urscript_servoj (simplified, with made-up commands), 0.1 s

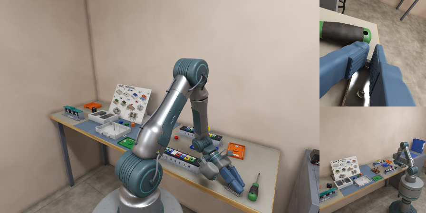R joints 26 35 132 -75 65 -25, 255 -352 34, -51 -73 -46, -86 49 17, 8. Torso joints 119. Base. Camera -409 -242 597, 89 33 -32, 35 -94 0
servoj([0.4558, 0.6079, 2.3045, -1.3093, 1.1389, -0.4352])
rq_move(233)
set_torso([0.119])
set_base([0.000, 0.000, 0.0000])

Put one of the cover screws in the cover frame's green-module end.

servoj([0.4560, 0.5910, 2.3085, -1.3023, 1.1413, -0.4508])
